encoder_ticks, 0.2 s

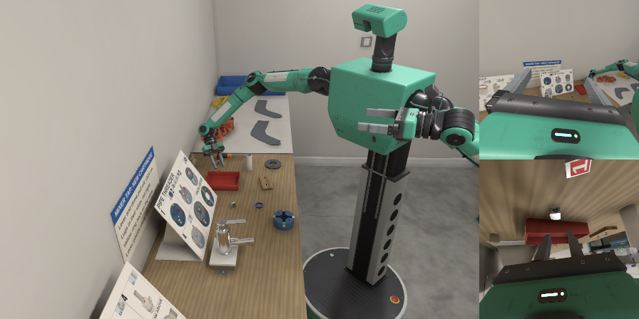R joints 27 78 -70 59 151 -71 50, 395 -638 906, 14 70 -70, -98 20 0, 34. L joints 37 70 -5 126 -54 44 -27, 481 240 1492, 42 -91 -7, -91 -41 -7, 110. Torso joints 823. Base. Camera 1274 736 1899, -51 -69 -51, -79 61 -4
2355,2935,1252,2714,3767,1238,2611,34,2471,2850,1990,3477,1434,2553,1735,110,823,0,0,2048

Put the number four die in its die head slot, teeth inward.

2355,2937,1251,2719,3765,1243,2613,34,2472,2849,1989,3477,1434,2553,1735,110,823,0,0,2048
